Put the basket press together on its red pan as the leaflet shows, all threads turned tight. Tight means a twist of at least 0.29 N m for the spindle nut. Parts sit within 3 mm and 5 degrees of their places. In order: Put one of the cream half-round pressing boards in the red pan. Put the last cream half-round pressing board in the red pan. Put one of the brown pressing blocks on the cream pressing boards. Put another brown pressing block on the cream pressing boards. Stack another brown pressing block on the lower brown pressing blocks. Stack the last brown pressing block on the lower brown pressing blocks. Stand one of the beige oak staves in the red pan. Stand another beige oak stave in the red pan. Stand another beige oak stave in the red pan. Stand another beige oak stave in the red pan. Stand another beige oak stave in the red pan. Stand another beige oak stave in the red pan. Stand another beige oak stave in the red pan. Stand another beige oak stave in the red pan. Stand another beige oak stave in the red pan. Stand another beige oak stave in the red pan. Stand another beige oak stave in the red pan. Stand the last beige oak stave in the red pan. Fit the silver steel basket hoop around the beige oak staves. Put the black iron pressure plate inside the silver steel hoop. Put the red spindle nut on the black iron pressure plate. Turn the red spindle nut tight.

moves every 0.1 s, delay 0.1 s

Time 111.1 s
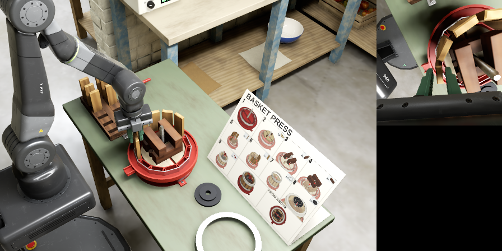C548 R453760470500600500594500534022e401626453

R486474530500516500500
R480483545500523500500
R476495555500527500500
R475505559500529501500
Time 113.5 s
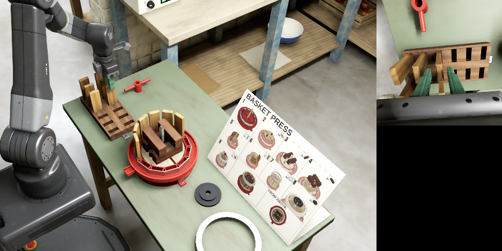C548 R422772544500600500557500418030e395640495

hold
hold
R500499499500500500470
hold
hold
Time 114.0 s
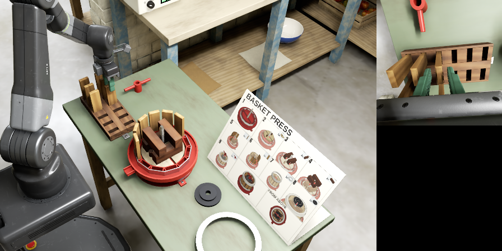C548 R422773543500600500557500418030e395640495

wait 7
R500499498
hold
hold
hold
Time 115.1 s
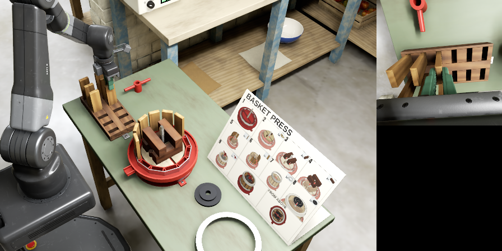C548 R422773543500600500557500418011e395640495

R500492499
R500483499
R500473498
R503467498500498500500
R521470493500492500500
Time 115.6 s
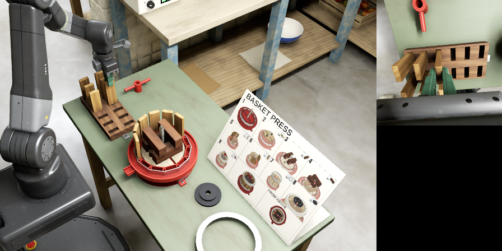C548 R422765543500600500557500418011e393636488

R542478488500486500500
R555486485500482500500
R559490484500480499500
R559492483500479499500
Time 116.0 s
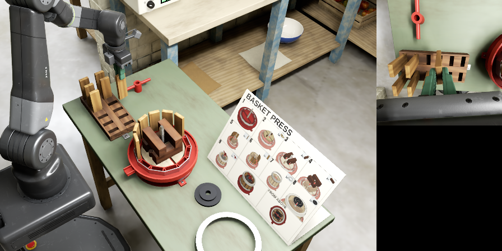C548 R441756538499600500574500433011e402635483

R558494481500479499500
R557494478500479499500
R556493474500478499500
R554493471500477500500
